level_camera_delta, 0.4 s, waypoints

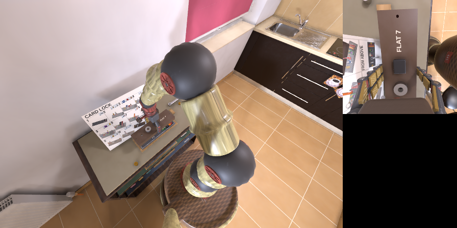R -118 784 404, 0 100 -1, 68 0 -73, 93. Base. Camera 905, 0 84 54, 100 0 0

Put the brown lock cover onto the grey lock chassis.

R504519507501502499491 B500500500
